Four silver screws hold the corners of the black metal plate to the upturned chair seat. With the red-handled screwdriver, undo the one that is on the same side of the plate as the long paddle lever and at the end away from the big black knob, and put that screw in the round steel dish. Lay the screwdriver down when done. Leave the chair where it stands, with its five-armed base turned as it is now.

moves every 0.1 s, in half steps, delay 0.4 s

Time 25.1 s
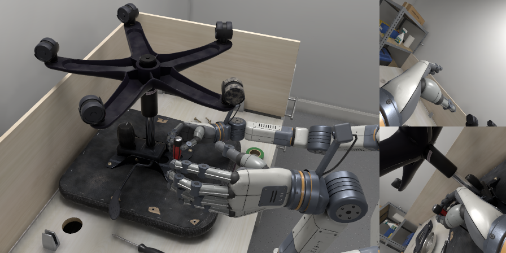C539 R499708483454492412412489547018t515528624i519561625m505561625r487561621l472557609e607713496 L510614371421507561560528575096t515512623i521394624m504394625r487393622l472396602e551686361

R500502498500500500500t500522493i501485495m500494498r501498500
R498498491498500501500t500508498i500495498m500498499r500499500
R496494485493500502500t500499500i500501500m500501500r500501500l500501500e496510483
R495492480493500502500t500497500i499503500m500503500r499503500l500504500e493512478
R495490478493500502500t500495500i499505500m500505500r500504500l500506500e495512480
R495488480493500504500t500485500i500518500m500517500r500512500l500520500e494508484
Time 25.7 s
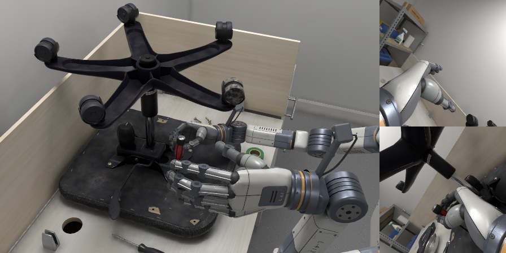C539 R501708484454488412413487547018t515528624i520561625m505561625r487562621l472557609e607714495 L510614371421507561560528575096t515512623i521394624m504394625r487393622l472396602e551686361

R495490480493500504500t500483500i501521500r501518500l501521500
R495492480493498502500t500488500m499514500l500517500
R495492480493498502500i501507500m499509500r501511500l501509499
R494492482493500502500l500505500
R494494482493500502500i501500500r500503500l500505500
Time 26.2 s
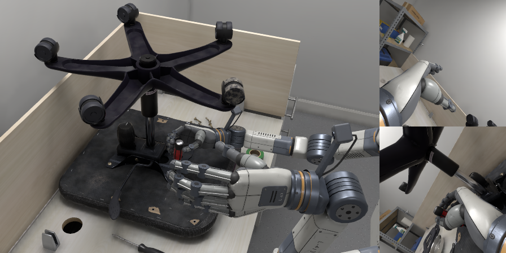C539 R499706479455482413413488548032t515521624i519568625m505568625r487567622l472565610e606716491 L510614371421507561560528575096t515512623i521394624m504394625r487393622l472396602e551686361

R497496489l500503500
R499498496
hold
hold
hold
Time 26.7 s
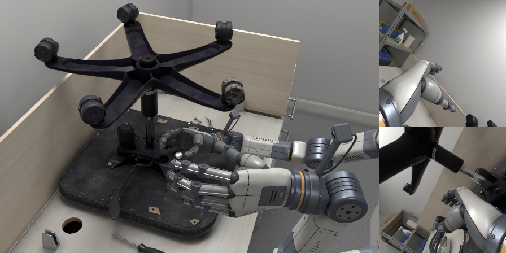C539 R498704474456475414413488548060t515509624i521584626m504584625r488584622l472586610e604717487 L510614371421507561560528575096t515512623i521394624m504394625r487393622l472396602e551686361

hold
hold
hold
Rt500491500i500490500m500491500r500490500l498494501
Ri502494501m499494502r497493502l498488502
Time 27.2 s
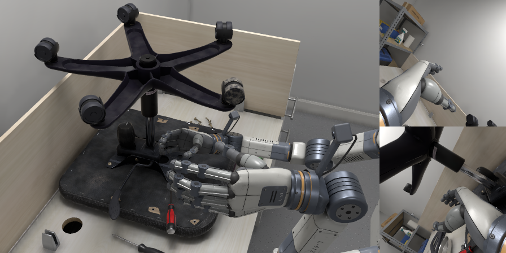C539 R497703473456475414413488548060t515509624i521584625m504584625r487585622l472587609e604717487 L510614371421507561560528575096t515512623i521394624m504394625r487393622l472396602e551686361

Ri502487499m500487497r498487498l499488502
Ri502487498m500488497r499487497l499488501
Ri501487498m501488496r501488497l500488500
Ri499488497m501488496r502488496l501488499
Ri499488496m501489495r502489496l503489499
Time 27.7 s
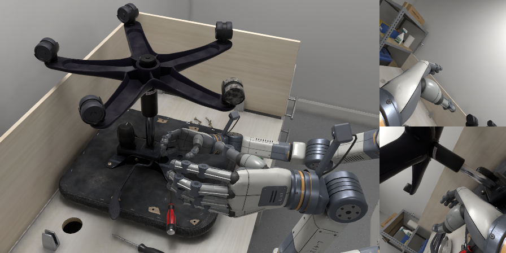C539 R497703473456475414413488548061t515502624i522577626m504578626r486578623l470579611e604717487 L510614371421507561560528575096t515512623i521394624m504394625r487393622l472396602e551686361

Ri498488495m500489494r501489495l504490498
Ri499489495m500489494r501489495l504490497
Ri498489494m500490493r501490494l504490497
Ri499489494m500490493r502490494l504490496
Ri499490493m500491492r502491493l504491496
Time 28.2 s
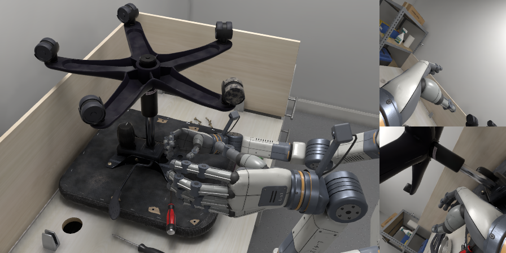C539 R497703473456475414413488548041t515500624i522555620m505557618r487556616l473559610e604717487 L510614371421507561560528575096t515512623i521394624m504394625r487393622l472396602e551686361

Ri499491493m500492493r501491493l500499498
Ri499492493m499492492r501492492l503493495
Ri499493493m500493491r502492492l504492494
Ri499495494m500493491r501493492
Ri499497495m501494491r501493491l504492494
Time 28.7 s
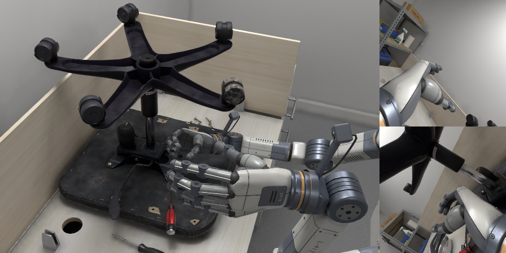C539 R497703473456475414413488548025t515500624i520539610m505542607r489541606l477544605e604717487 L510614371421507561560528575096t515512623i521394624m504394625r487393622l472396602e551686361

Ri500498496m501494491r501494491l504493493
Ri500499496m501495490r501494491l504494493
Ri500499496m500496491r501495491l503496495
Ri500499496m500498493r500496491l503498495
Ri500499496m500500495r500497492l503499496
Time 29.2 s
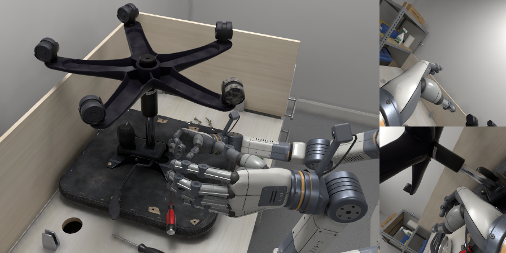C539 R497703473456475414413488548017t515500624i519531602m505532594r491531594l480535597e604717487 L510614371421507561560528575096t515512623i521394624m504394625r487393622l472396602e551686361

Ri500499496m500501496r500499494l503500497
Ri500500496m500501496r500500495l503500497
Ri500500496m500501496r500500495l503500497
Ri500501498m500503498r499503498l501505501
Ri500500496m500502497r499501496l502500497
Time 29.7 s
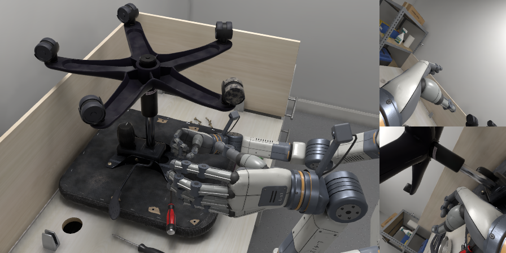C539 R497703473456475414413488548014t515500624i519529594m506528581r492525580l482528588e604717487 L510614371421507561560528575096t515512623i521394624m504394625r487393622l472396602e551686361

Ri500500496m500502496r499501496l502499496
Ri500500496m500501496r500500494l503498494
Ri500500496m500502496r500501495
Ri500500496m500502497r500501496l503500496
Ri500500496m500502497r500502497l502500496
Ri500501497m500502497r499502497l502500496
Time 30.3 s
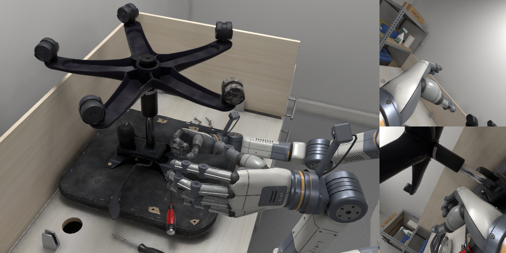C539 R497703473456475414413488548015t515500624i519530587m506531575r492527573l482527582e604717487 L510614371421507561560528575096t515512623i521394624m504394625r487393622l472396602e551686361

Ri500501497m500502497r499502497l502500496
Ri500501497m500502497r499502497l502501496
Ri500501497m500502497r500502497
Ri500501496m500503497r500502497l502501497
Ri500501497r500502498l502501496
Ri500502497m500503498r499502498l501503499
Ri500502497m500502498r499503498l501501496
Ri500502497r499503498l501501496
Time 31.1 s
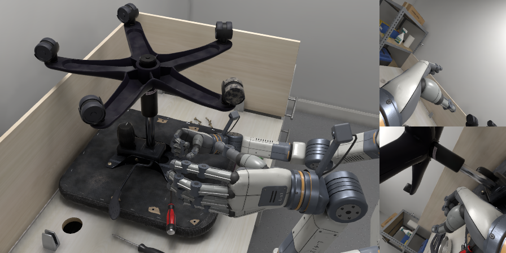C539 R497703473456475414413488548018t515500624i519531580m506536568r491531565l482527574e604717487 L510614371421507561560528575096t515512623i521394624m504394625r487393622l472396602e551686361

Ri500501497m500501499r500503498l501500495
Ri500501497r500503498l501501496
Ri501502497r500502498l501501496
Ri501502497r499501499l501501497
Ri500502497l501501497
Ri500502497l501502497
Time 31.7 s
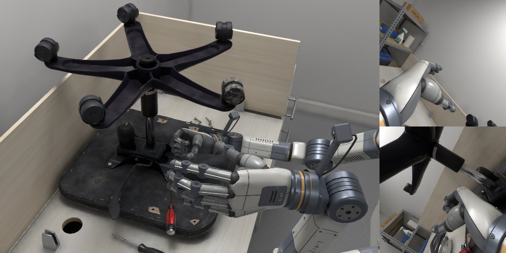C539 R497703473456475414413488548022t515500624i519534572m506540564r491537560l482529566e604717487 L510614371421507561560528575096t515512623i521394624m504394625r487393622l472396602e551686361

Ri500502497
Ri500502497l500502497
Ri500502498l500502497
Ri501502498
R499500498500500498500t500499500i501502498l500502497
R490502491506500493500i501502498l500502497
R480502483512500484500t500501500
R472504479515500479500l500502498
R470504478515500479500l500502498
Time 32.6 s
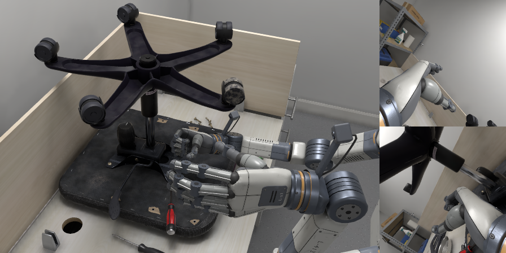C539 R497703473456475414413489548025t515500624i520540565m506540564r490538559l480533560e604717487 L510614371421507561560528575096t515512623i521394624m504394625r487393622l472396602e551686361

R472504479515500481500t500497500l500502498
R477504484514500483500t500497500l500502498
R487502493509502490500t500499500
Rt500502500
hold
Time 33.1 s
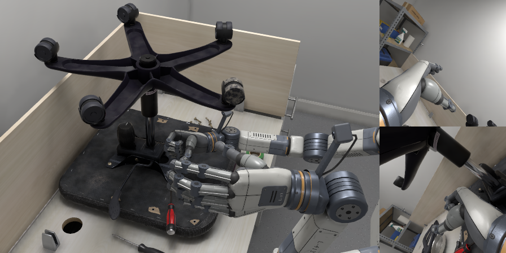C539 R492705469454490412412496546025t515501624i521542564m506540564r490538559l479536557e601712490 L510614371421507561560528575096t515512623i521394624m504394625r487393622l472396602e551686361

Rt500497499
Rt501504500i499496512m500499518r500498516l502496510
Rt502493500i500505542m499527554r498519552l501502538
Rt502490499i500532559m499561558r496566561l496536553
Rt500489499i502568546m499561540r497570544l490568536
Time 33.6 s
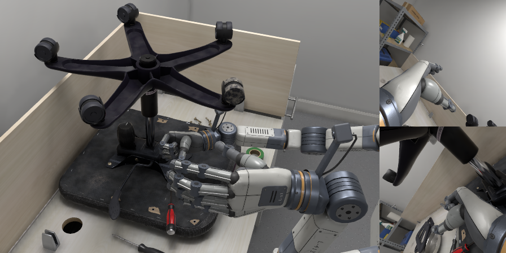C539 R489706467453499412412500547026t515500625i521542564m506540564r490537559l479538555e599708493 L510614371421507561560528575096t515512623i521394624m504394625r487393622l472396602e551686361

Ri500555521r499552512l492564510
Rt499497499i499533500m500516499l497531497
Ri499510497m500509499r501506498l501509496
Ri500506498m500506500l501503499
Rl500504498
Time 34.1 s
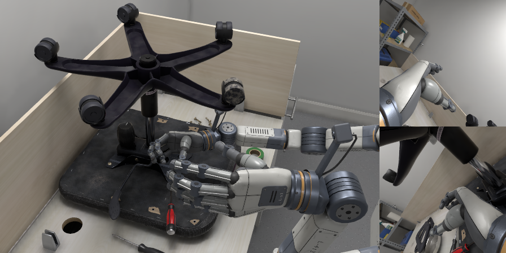C539 R489706467453499412412500547086t516489624i522585628m504595626r487597624l473582609e599708493 L510614371421507561560528575096t515512623i521394624m504394625r487393622l472396602e551686361

Rl499504498
hold
hold
hold
R501508486506492499500t500513502i500490502m500493500r500492500l500494503
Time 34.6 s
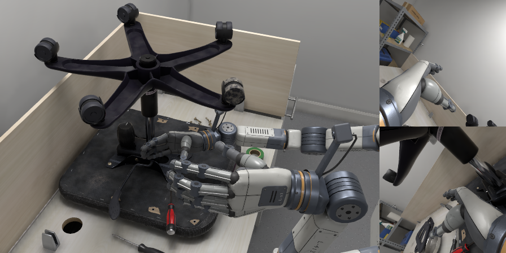C539 R489706467453499412412500547096t515488623i521605624m504606625r488607621l472604602e600708493 L510614371421507561560528575096t515512623i521394624m504394625r487393622l472396602e551686361

R501516471511484498500t500517502i500484501m500488500r500487500l500490505
R502522459515476497500t500516501i500485501m500488500r500488500l500489505
R504526450519470497500t500511500i500489500m500488500r500488500l500488503
R505528446523470497500t500511500i500489500m500488500r500487500l500488502
R505528446527472498500t500511500i500489500m500488500r500488500l500489500
R505526454530476497500t500505500i500496500m500488500r500489500l500497500
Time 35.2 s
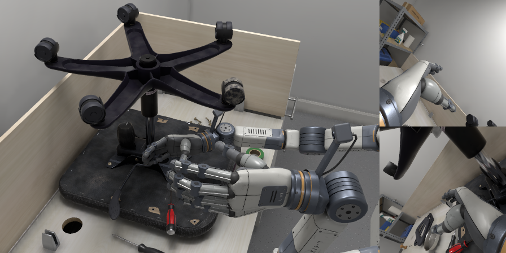C539 R489708463460504408408499540080t515500625i521593626m504598625r488597621l472595607e598707491 L510614371421507561560528575096t515512623i521394624m504394625r487393622l472396602e551686361

R505522462533482498500t500503500i500496500m500495500r500495500l500498500
R507516473537490499500t500498500i500499500r500496500
R507512479539496501500t500506499i500495499m500500499
R508510485539498501500t500503500i500499500m500498500e507484531
R508510485539498501500t500507499i500496499e503476530
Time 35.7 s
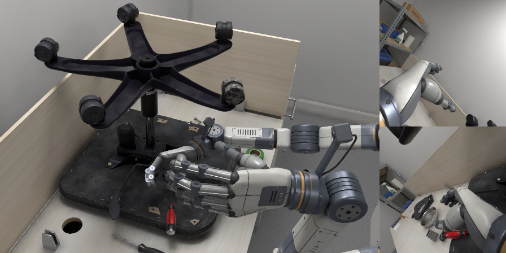C539 R491716449484527405401495515050t515514625i521579626m504580625r488580621l472581609e589700484 L510614371421507561560528575096t515512623i521394624m504394625r487393622l472396602e551686361

R508510485539498501500t500499500i500501500
R508510483538498503500
R508508483538500503500
R508510483539500501500
R508510483539498501500
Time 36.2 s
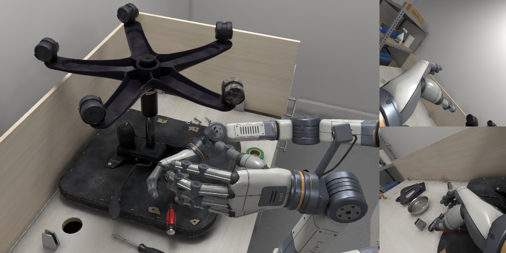C539 R493721444488560421401491508042t516519624i521575625m504578625r488577621l472580610e590695489 L510615371421507561560528575096t515512623i521394624m504394625r487393622l472396602e551686361

R507510481537498501500
R507512481539498501500
R509514482539498501500
R506516483539498501500
R504520484539500501500e486476472
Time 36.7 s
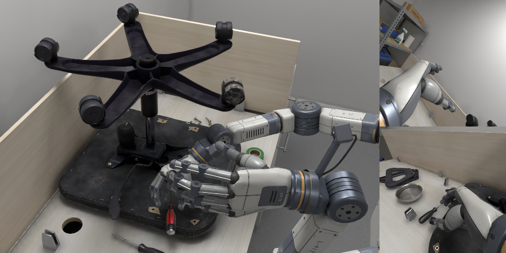C539 R496725441488586450401488503045t515517624i521577625m504577625r488577621l472580610e588685491 L510614371421507561560528575096t515512623i521394624m504394625r487393622l472396602e551686361

R503526486537500501500e485482468
R501530488534498502500e482488463
R500526492529498501500e486496466
R499518496520500501500
R500508498510500500500
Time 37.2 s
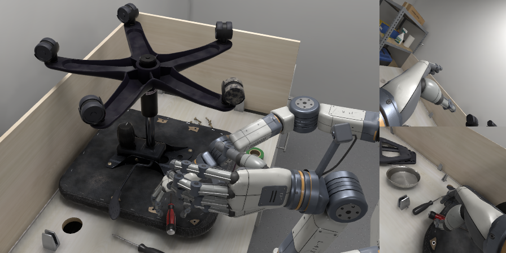C539 R497731438488598483401488497045t515517624i521577625m504577625r488577621l472580610e583679485 L510614371421507561560528575096t515512623i521394624m504394625r487393622l472396602e551686361

hold
R500500500
hold
R500500500500500500500
R500504500
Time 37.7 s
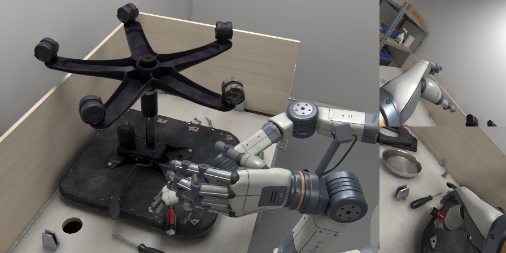C539 R497735437488599499401488494045t515517624i521577625m504577625r488577621l472580610e581678479 L510615371421507561560528575096t515512623i521394624m504394625r487393622l472396602e551686361

R500510500
R500512500
R502512500
R502512500
R500512500
R500512500
R500512500
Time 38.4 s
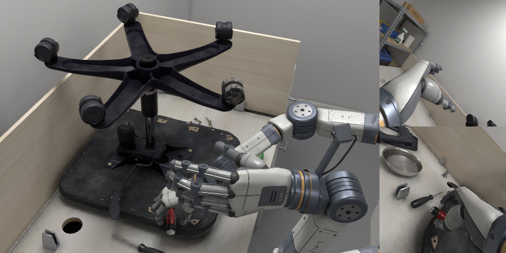C539 R497737437488599499401488494045t515517624i521577625m504577625r488577621l472580610e581680479 L510614371421507561560528575096t515512623i521394624m504394625r487393622l472396602e551686361

R500512500
R500510500
R502506500
hold
hold
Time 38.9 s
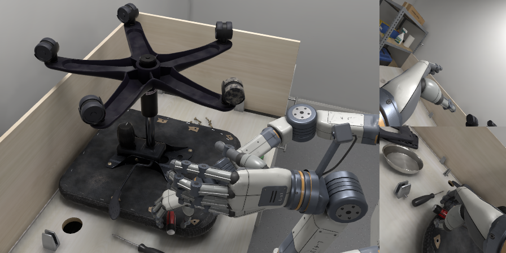C539 R497741437488599499401488494045t515517624i521577625m504577625r488577621l472580610e581681479 L510614371421507561560528575096t515512623i521394624m504394625r487393622l472396602e551686361

hold
Rt500505500i500496500m500495500r500495500l500497500
R500502500502500500500
Ri500496500m500495500r500495500l500496500
Rt500504500i500496500m500495500r500495500l500496500
R498500500i500496500m500495500r500495500l500496500
Rt500504500i500496500m500495500r500495500l500496500
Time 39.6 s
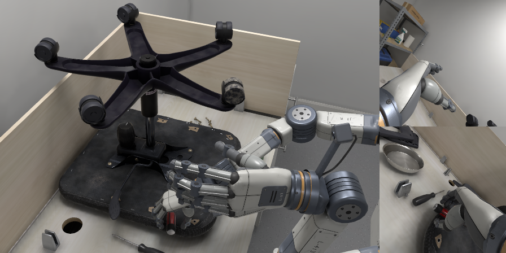C539 R498741437488599499401488494044t515517624i521576625m504577625r488577621l472579610e582682479 L510614371421507561560528575096t515512623i521394624m504394625r487393622l472396602e551686361

Rt500504500i500496500m500495500r500495500l500495500
Rt500504500i500496500m500495500r500495500l500495500
Rt500504500i500496500m499495500r500495500l500495500
Rt499504500i500496500m499495500r500495500l500494500
Rt499499500i500496500m500499499r499500500l500494500
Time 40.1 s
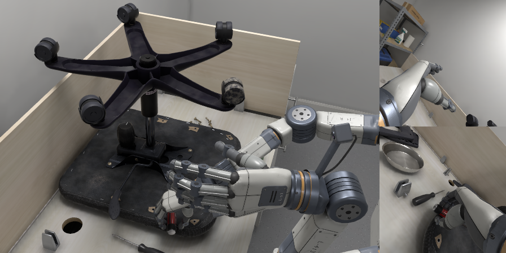C539 R497741437488599500401488494029t515524624i521569625m504568625r488568621l472572610e581682478 L510615371421507561560528575096t515512623i521394624m504394625r487393622l472396602e551686361

Rt499501499i500501500m500499499r499500500l501494500 Lm500503500
Rt500506499i500499500m500498499r500499500 Li498500500m500520498r500513502l500503502
Ri500501500m500498500r500499500 Li496500500m500547483r501546492l502524507
Ri500499500 Li495500500m502556459r502561468l506556494
Rt500504499i500498499r500498499 Lm502540454r502550450l507561465
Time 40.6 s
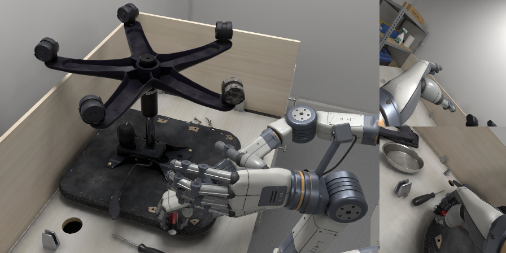C539 R497741437488599500401488494023t515525625i521564625m504563625r487563622l472563610e581682478 L510614371421507561560528575096t515512623i521394624m504394625r487393622l472396602e551686361

Ri500497499 Li498500500m502516467r501521456l504539454
Lr501505475l502510464
Lm500501495l500500488
Rt500506499m500498499r501500500 Lr501500496l501500498
Rt501517495i500492498m500495498r500499500 Lm500500499r500500498l501500498
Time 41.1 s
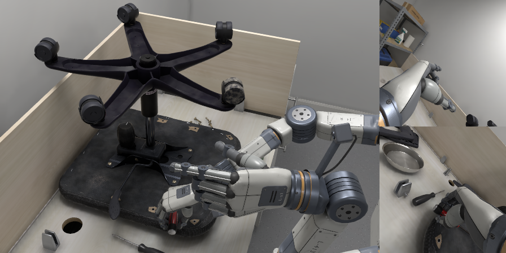C539 R497741437488599500401488494022t516527624i521565625m504563626r487562622l473560610e581682478 L510614371421507561560528575071t515512623i516396624m506455583r490459583l478459585e551686361

Rt502528490i500486496m501492497r500497499 Ll500499497
Rt502530488i499484494m501491496r500496499 Ll500499497
Ri499484494m501490496l500499500
Ri499483494m500489496r501495499
hold
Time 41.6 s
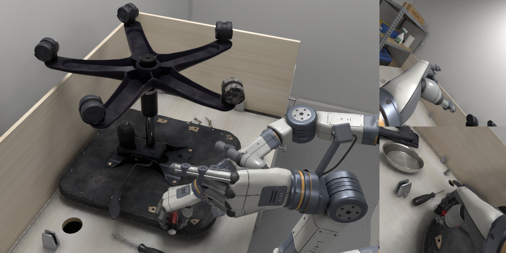C539 R497741437488599500401488494019t516529624i521564625m504562626r487563622l473560610e581682478 L510614371421507561560528575071t515512623i516395624m506457574r490460567l479462562e551686361

Lt500498501i500502501
R500486500 L500514502499502498500t500488501i500511501
R502468500 L497534505497506495500
R510452500491498502500 L496558509498512493500t500487501i499514501
R520446503481496502500e515476549 L493580513496516493500i499513500
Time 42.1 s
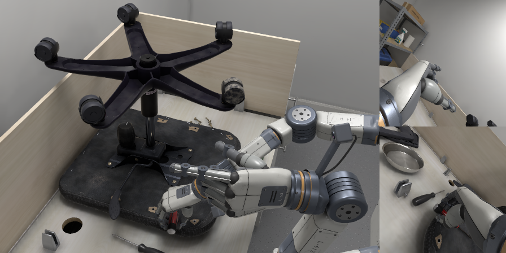C539 R497741437488599499401488494018t517530624i521564625m504562625r488561622l473559610e581682478 L510614371421507561560528575071t515512623i516395624m506456574r490460566l479461560e551686361

R529450507472494504500e524484563 L492594517494518490500t500495498i500513500
R535460507466494504500e531496567 L492602517493518488500t500491500i500511500
R537466507464494504500 L492602517493518488500t500489500i500512500
R537466509465492502500 L492604517493518488500t500488500i500512500
R534466512465492502500t499528489r500496498 L492604517493520488500t500490500i500505500
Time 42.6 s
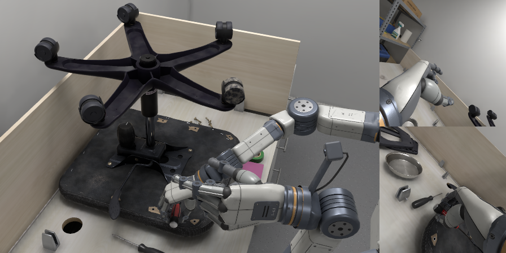C539 R500731437486599490401486493018t517530624i521564625m504561626r488561622l473559610e585677488 L509629374428513568568527568046t515497625i515414626m506456574r490460566l479461560e556700361

R533466518463494501500 L491604518493520488500t500491500i500504500
R529468526463496501500 L488604524493520488500t500501500i500503500
R525468533463496499500 L489600530493518488500t500493499i501513498m500500499r500500498l500500499
R522468536463496499500 L488594540493518486500t500496500i500501500m500500501r500500499l501500500
R521468540463498499500 L487588554493520486500t501489498i501508498m500500499r500500499l500500499e541530493
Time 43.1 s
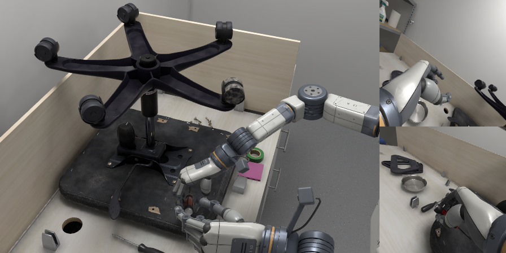C539 R510721438484589458402480493018t517530624i521564625m504561625r487561621l473559610e596679504 L508658379443525578582523553024t515482625i515429625m506456574r490460566l479461560e570720363

R517470541463498499500 L485578568493518488500t500499500i499494501m500500501r500500501l500500501e533522492
R510472542463500499500 L483568576494516490500e523514499
R501478546463504499500 L483560586494516490500t499503501e513506499
R492482548463506499500 L484556591494516490500l501500500e502502507
R484488550465510500500 L484550591494516490500e493498504
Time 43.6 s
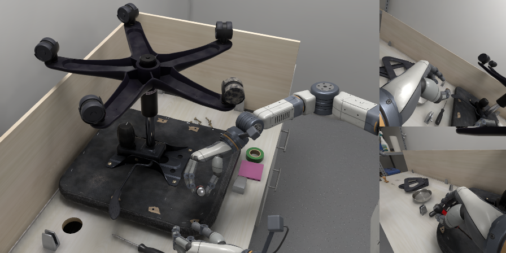C539 R516712446485570430403477498018t517530624i521564625m504561625r487561621l473559610e608686513 L505683390461536585592516536012t516473624i516436624m506456574r490460565l479461559e582730363

R478492548467512500500 L484548593494516490500e488494507
R472494549465514500500 L484550593494514490500e484492515
R471494551465516500500 L484550593496514491500e480490514
R469496550467516500500t498528489r501497499 L484550593496514493500e476486515
R465496551469518501500 L484550591496514493500e471482516
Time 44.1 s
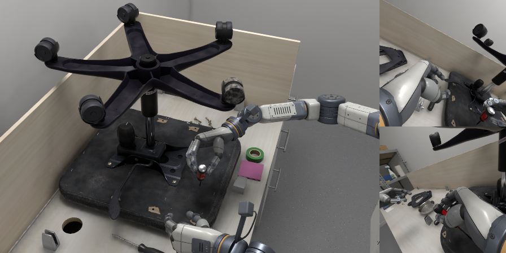C539 R516706457481545413403478510018t517530624i521564625m504561625r487561621l473559610e613695513 L502698412476542587597510522017t515476624i515431626m506456575r490460566l479461560e583731364

R457498551473520500500 L485550593496512493500e470478515
R449500547479522501500 L488550592497508495500e470478522
R454502536485520501500 L489548588499504498500e474478522
R467506525492516500500 L492544583e474478521
R482506514e490510483 L495534565500500500500e478480515
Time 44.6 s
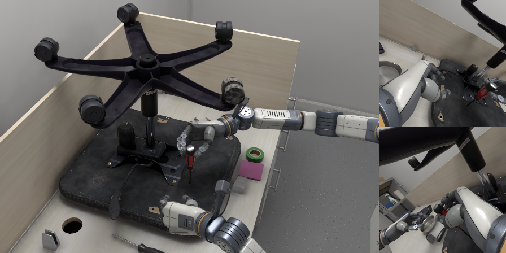C539 R507703471467517407406483530018t516530624i521563625m504561626r488561621l473559610e612704508 L499712437492548587600503508017t515476625i515431626m506456575r490460566l479461560e578727368

R493504504500504500500 L497526545e483484512
R498500500500502500500 L498514524e490490508
hold
L500498502
hold
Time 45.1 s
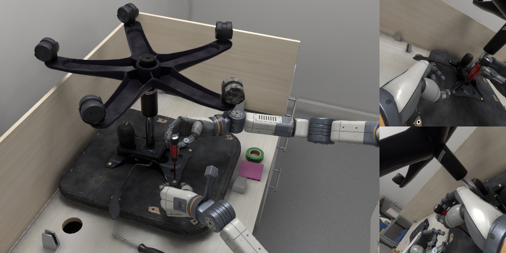C539 R497703480453506412412487546018t516530624i521563625m504561626r488561621l473559610e606706502 L498725460497550586600500503017t515476625i515431626m506456575r490460566l479461560e571722373

hold
hold
R500502500
R501504502
R503508503
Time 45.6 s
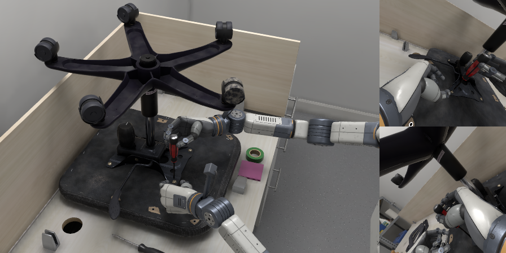C539 R496703480453506412412487546018t516530624i521563625m504561626r488561621l473559610e606707501 L498727463497550587600500504017t515476625i515431626m506456575r490460566l479461560e570720374

R501508502
R500508500
R500508498
R500508500
R500506500
R500506500
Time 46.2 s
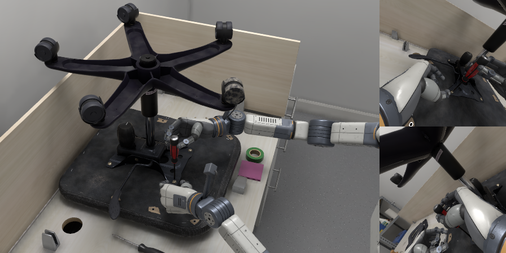C539 R497705481453506412412487546018t516530624i521563625m504561626r488561621l473559610e606708501 L498726463497550587600500504017t515476625i515431626m506456575r490460566l479461560e570720374

hold
R500504500
R500504500
R500506500
R500506500
